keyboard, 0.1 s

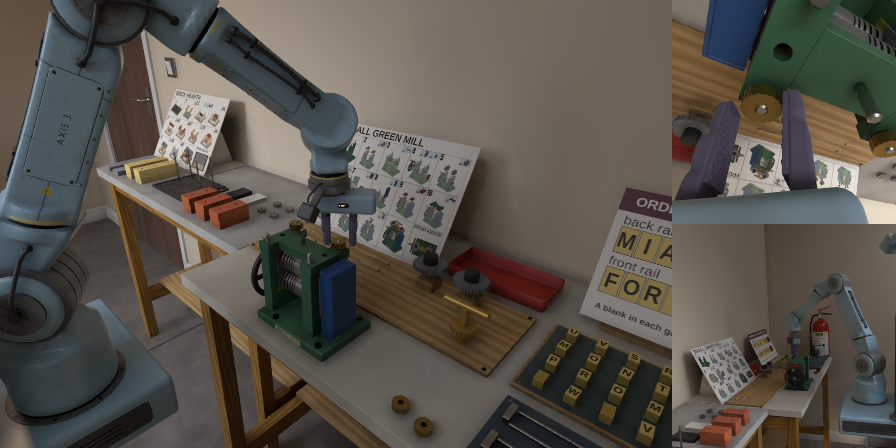R -13 338 667, 0 100 0, -99 0 12, 33. Base. Camera 1369, 0 42 91, 100 1 0

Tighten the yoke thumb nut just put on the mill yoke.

> f1 s2 q11
